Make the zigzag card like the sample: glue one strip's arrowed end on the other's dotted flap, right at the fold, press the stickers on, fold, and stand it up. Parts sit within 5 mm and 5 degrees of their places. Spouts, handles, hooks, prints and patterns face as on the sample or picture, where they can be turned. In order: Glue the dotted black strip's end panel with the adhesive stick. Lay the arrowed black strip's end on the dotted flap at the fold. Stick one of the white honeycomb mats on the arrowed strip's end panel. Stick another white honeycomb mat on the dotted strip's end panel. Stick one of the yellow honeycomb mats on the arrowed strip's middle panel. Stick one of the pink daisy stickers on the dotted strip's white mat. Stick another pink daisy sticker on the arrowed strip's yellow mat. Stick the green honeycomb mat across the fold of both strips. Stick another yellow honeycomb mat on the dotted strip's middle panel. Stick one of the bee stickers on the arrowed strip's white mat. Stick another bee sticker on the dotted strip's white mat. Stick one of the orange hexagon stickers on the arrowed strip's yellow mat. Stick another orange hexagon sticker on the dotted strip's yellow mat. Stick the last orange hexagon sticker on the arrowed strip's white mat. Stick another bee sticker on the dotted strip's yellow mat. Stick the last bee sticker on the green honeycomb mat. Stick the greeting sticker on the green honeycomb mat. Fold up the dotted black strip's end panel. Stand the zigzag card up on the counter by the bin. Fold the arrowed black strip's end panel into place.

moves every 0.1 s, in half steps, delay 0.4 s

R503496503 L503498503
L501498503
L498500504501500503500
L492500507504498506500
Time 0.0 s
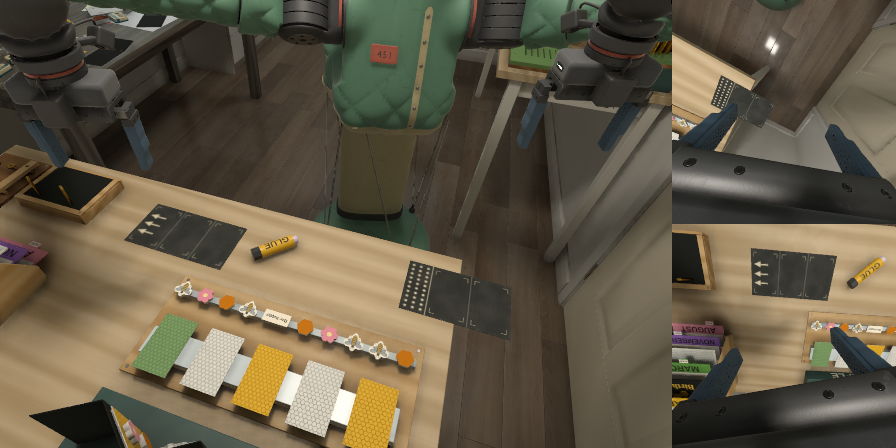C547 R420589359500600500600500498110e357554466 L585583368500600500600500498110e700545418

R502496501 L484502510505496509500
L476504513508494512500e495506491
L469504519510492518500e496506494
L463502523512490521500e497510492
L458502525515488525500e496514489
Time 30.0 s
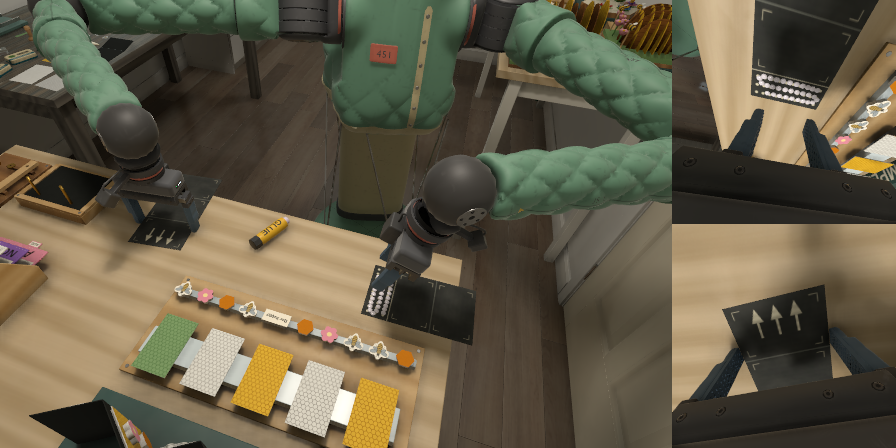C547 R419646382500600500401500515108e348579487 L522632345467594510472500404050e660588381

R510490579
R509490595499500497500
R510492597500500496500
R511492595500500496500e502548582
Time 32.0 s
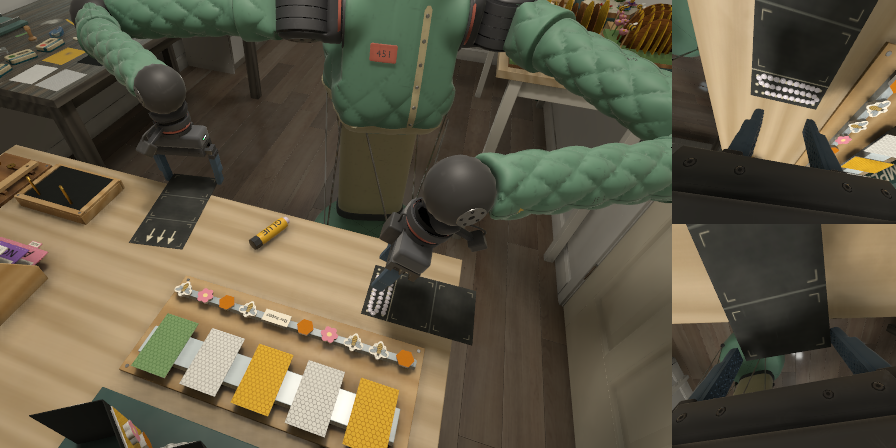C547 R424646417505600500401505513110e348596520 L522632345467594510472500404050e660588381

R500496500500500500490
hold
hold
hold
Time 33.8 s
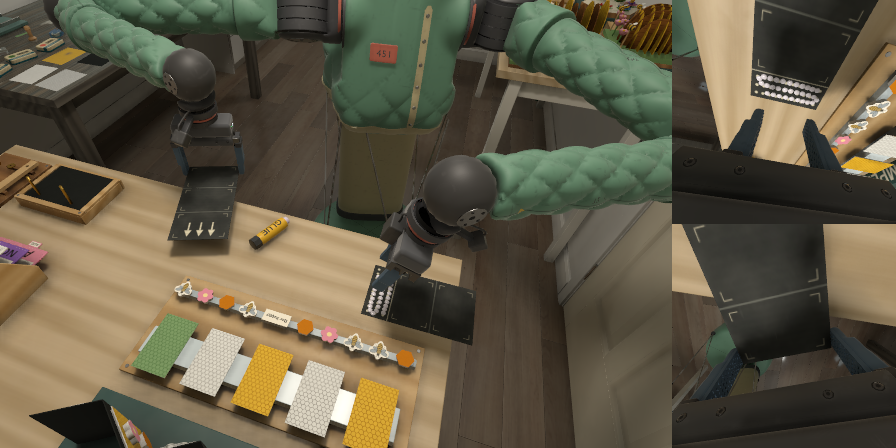C547 R441637413499600500401499485107e347581493 L522632345467594510472500404050e660588381

R554498444501464498500
R543498434501462498500
R538496427498462499500e537466414
R534496425498462499500e539466419
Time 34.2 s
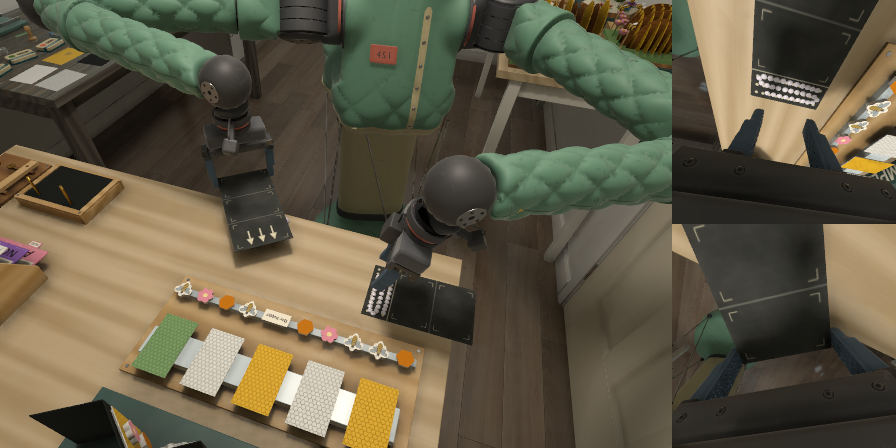C547 R458637407499600500409500458107e353569470 L522632345467594510472500404050e660589381

R533496427498464499500
R533498427498462499500
R532498425499462502500
R532496425499462502500
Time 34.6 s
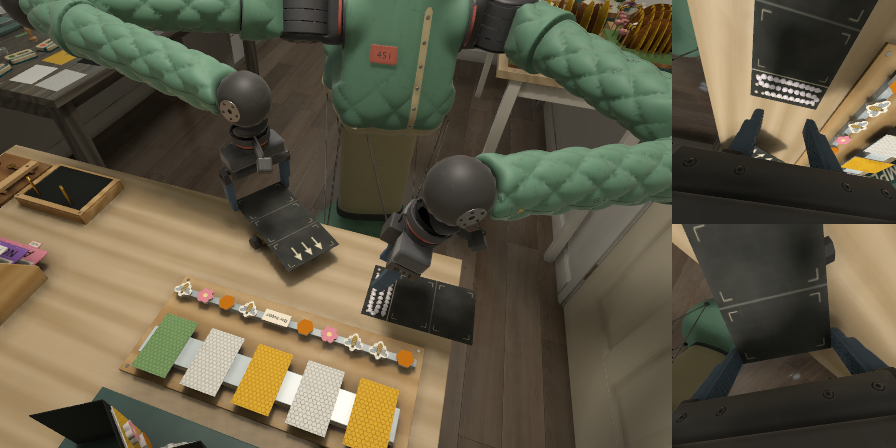C547 R465637394500600501422501437107e358564456 L522632345467594510472500404050e660588381

R534498425498462499500e544488432
R532506431498464499500e545494435
R530512439498468499500e544500439
R525526454500478500500
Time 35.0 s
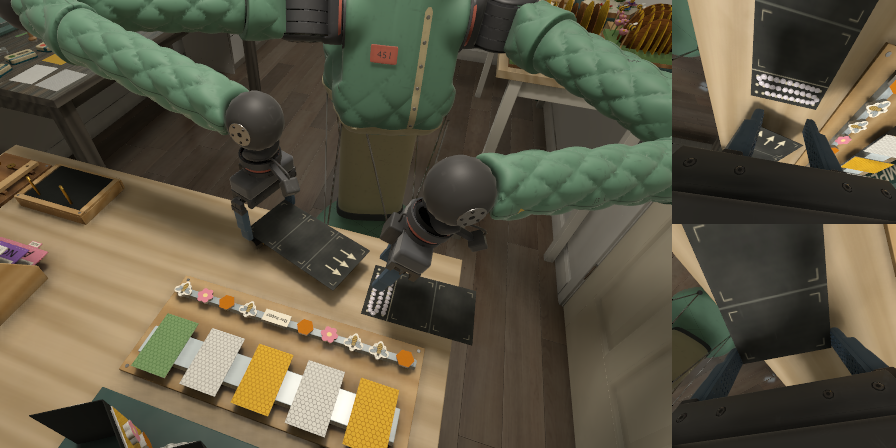C547 R473637375499600501446501416107e369559438 L522632345467594510472500404050e660588381

R519532469500490500500
R509522484
R503506497498500499500
hold
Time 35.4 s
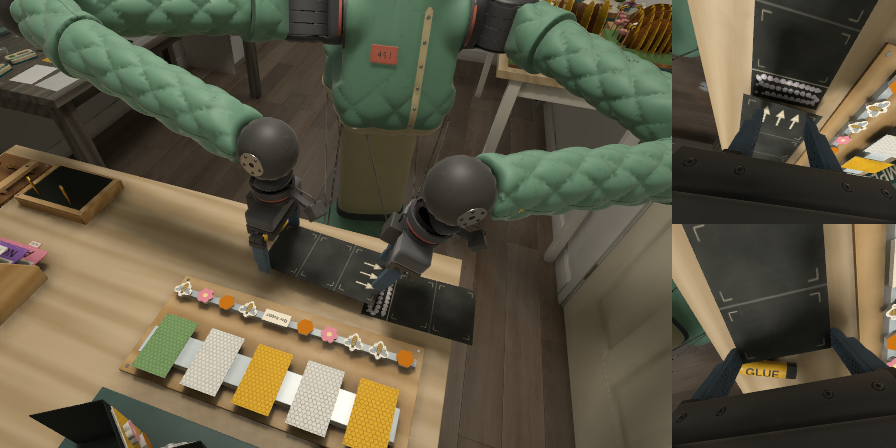C547 R479640361500600501468501405107e376557426 L522632345467594510472500404050e660588381

hold
R504502502501498503500 L502526501
R505506503502496505500 L500556500
R505504503 L500562500500502500500
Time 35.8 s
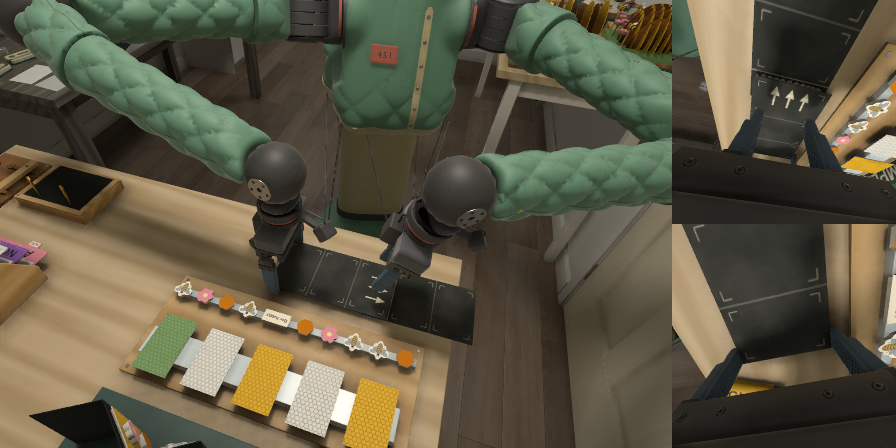C547 R481644358500600501470501404107e377559424 L522632345467594510472500404050e660588381

L499546502
L500526504
L500516504
R501500503
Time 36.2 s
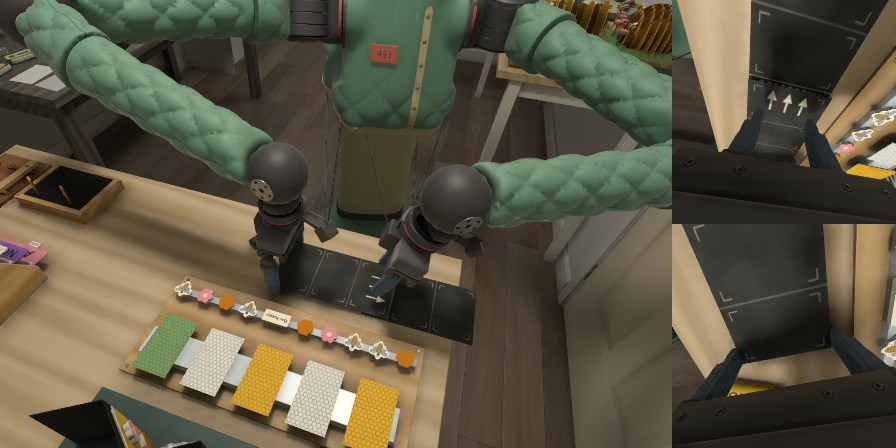C547 R481645358498600501472501404107e379559423 L522640345467594510471500404050e659593381

R502504501 L502510501
hold
R502502501
hold
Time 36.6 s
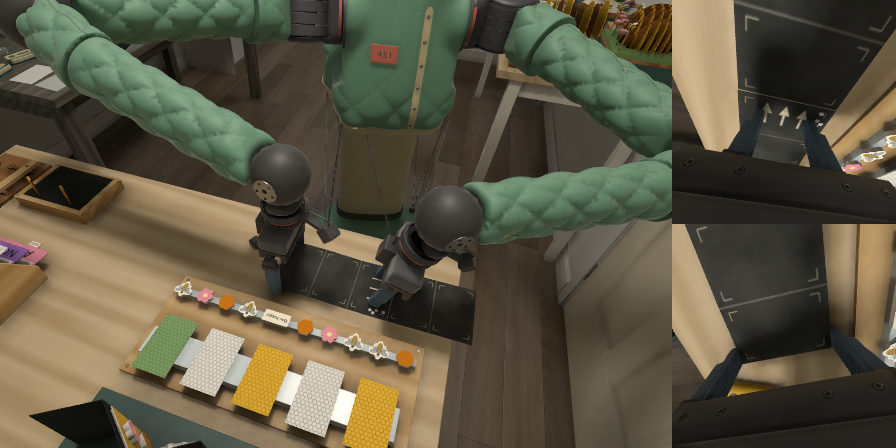C547 R481645358498600501472501404107e379559423 L522644345467594510471500404049e659595381

hold
hold
hold
hold
hold
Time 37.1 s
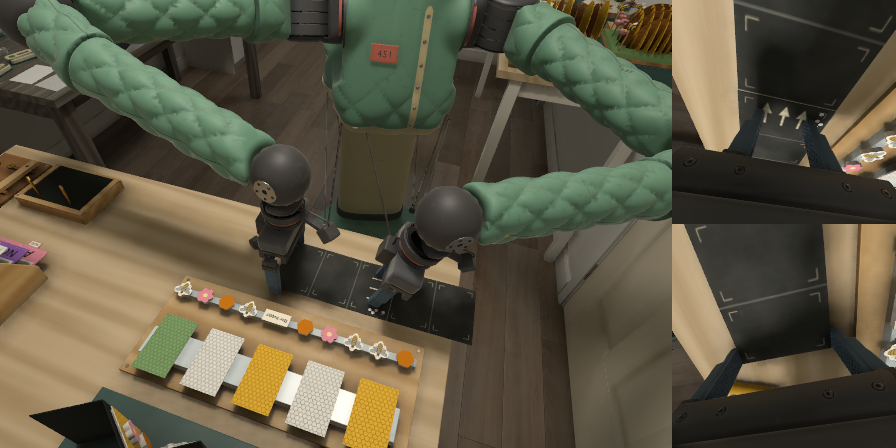C547 R481646358498600501472501404107e379559423 L522644345467594510471500404049e659596381

hold
L502508501
R502498501 L502500501
R502496501 L501488503
R497496503 L499470502
R493496506 L498454504498500499500
L495452506e488476492
Re505498494 L495460506
L498476504
hold
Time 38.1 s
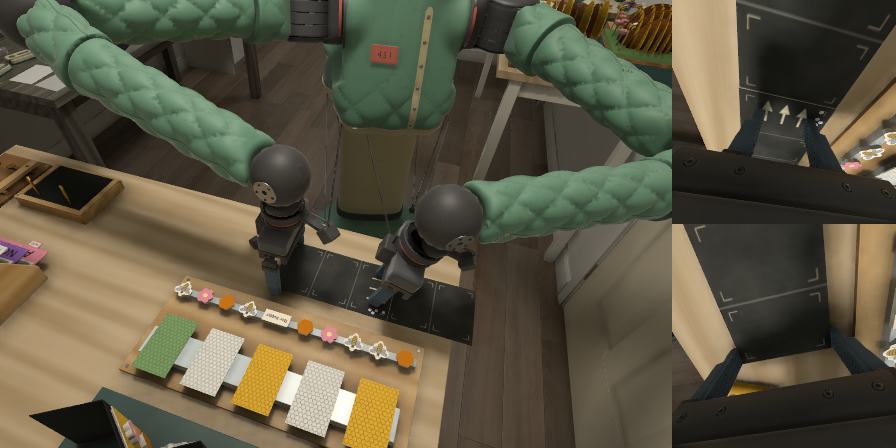C547 R481646358498600501472501404107e378559424 L522641345467594510471500404050e659593381

hold
hold
R501496503499500502510 L492494483499500497500
R501494503 L484492464497500492540
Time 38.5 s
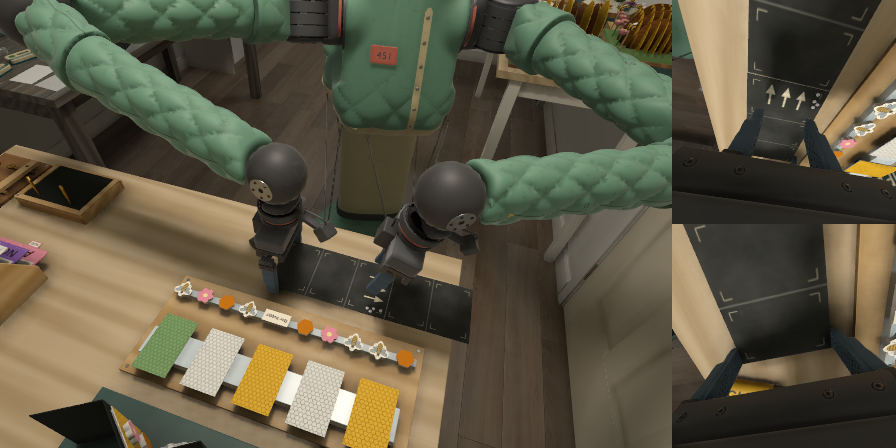C547 R480645358498600501472501404107e378558424 L520634346468594510471500404050e658589380

R501486503 L477494450496500489540
R501476498 L473496444496500489540
R496460485 L472498441496500489537
R488452468500502500494 L473498439497500488500
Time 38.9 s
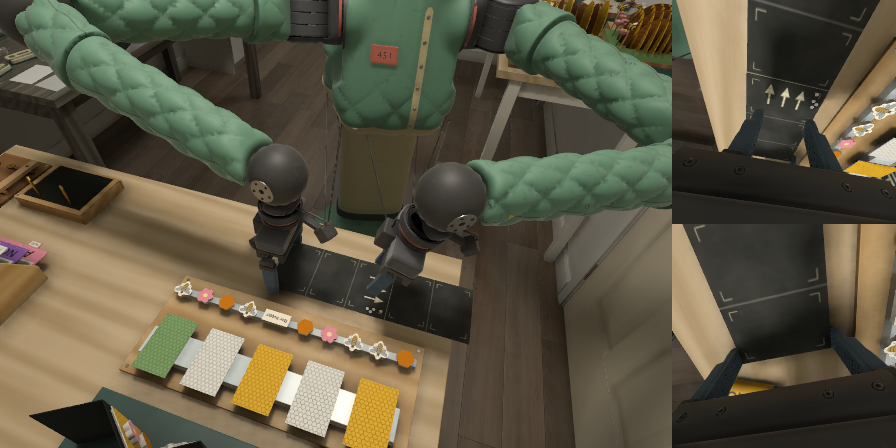C547 R480645358497600501472500404110e378558424 L519634343469595510471500404050e654588379

R476462443499502497500 L471498438495500487500e420486477
R469482424e505504489 L471498438494500489500e421484479
R465492413e521508472 L471496438494500489500
R464496411e526508468 L471498438495500487500
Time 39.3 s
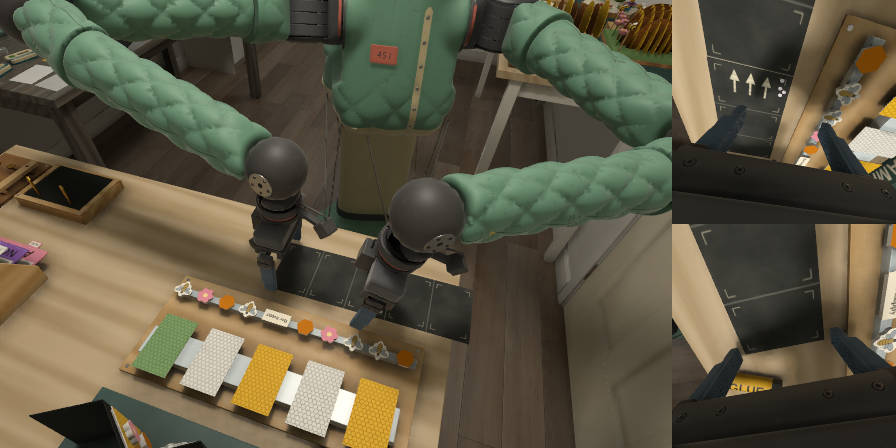C547 R479641357497600501472500404110e378557424 L514634332476597508471500404090e645586375

R466496412498502499500 L471496438495502487500
R465496413 L473498439494502489500
R463496413 L474500442494500489500
R466498416498502499500e534512460 L478504448494500489500
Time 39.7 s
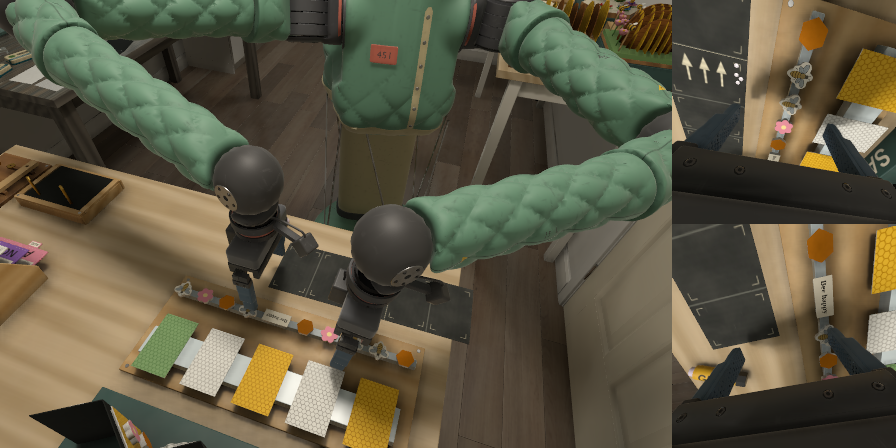C547 R472636339499600501471501404104e381556421 L507635317486599505470501404103e625581371

R469500424 L479508455495500491500
R477500439 L484510464497500492500
R487500466497500501500 L491506481
L498500495
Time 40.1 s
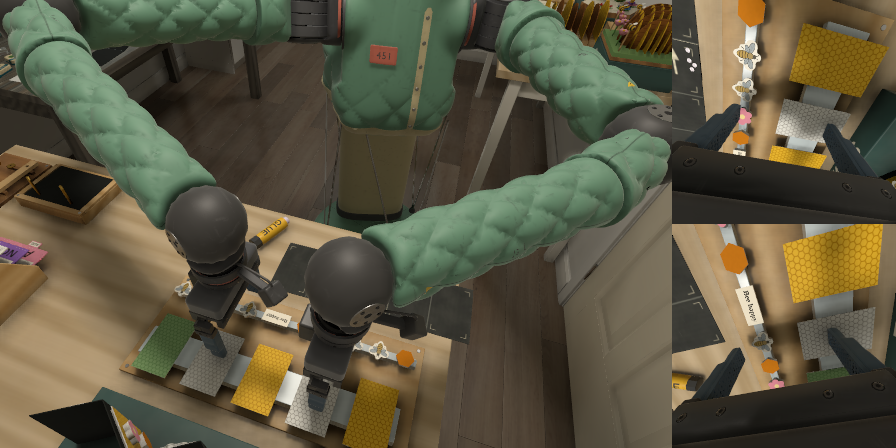C547 R463636320500600501470501405104e385558416 L500635303495600502470501405103e609579369

R502494501
hold
R501498503 L503498503
R500508504 L502508505497500501500
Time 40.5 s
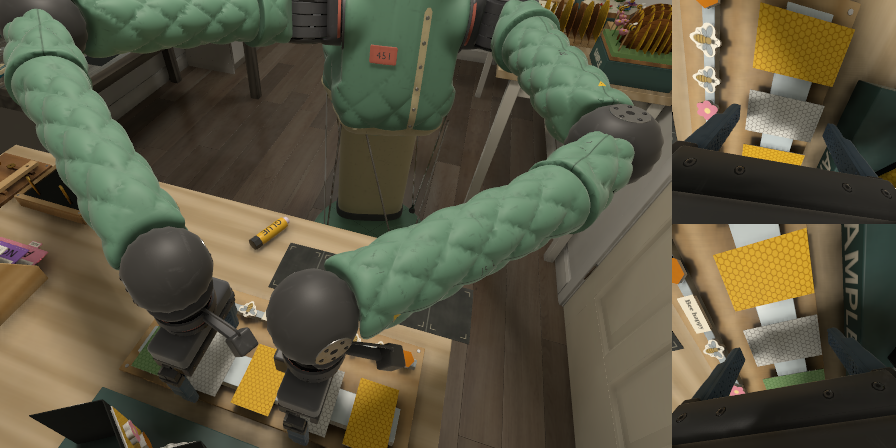C547 R459637309500600501470501405104e388559413 L497637297500600501469501405103e602579369

R502514505 L502514505e487510500
R502510505e510512487 L502510505e483510499
hold
L503496503
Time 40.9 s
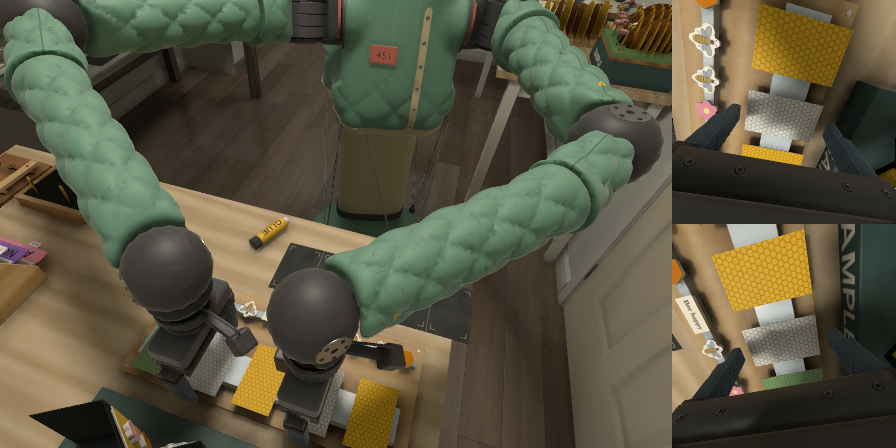C547 R459637309500600500470500405104e388559413 L497637297500600500469500405103e603579369

hold
hold
R502496501500500500474 L501496503500500500474
L501496503
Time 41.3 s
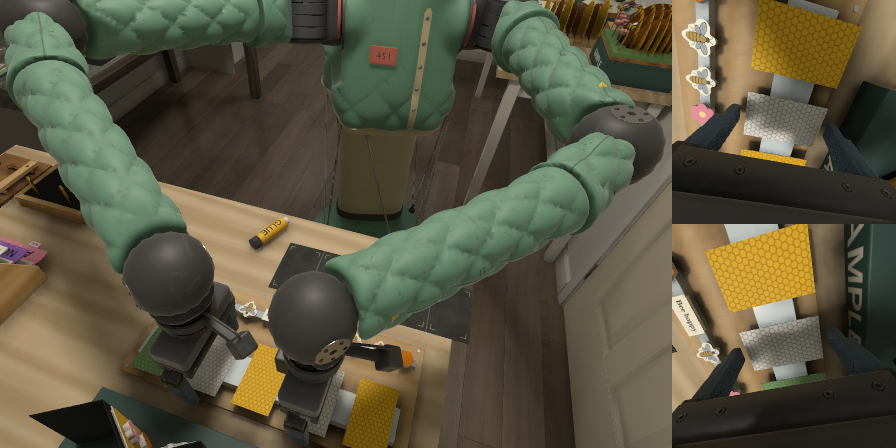C547 R459639309500600500470500405104e388559413 L497639297500600499469499405103e603579369

hold
hold
L502494501
R501486503 L502486501
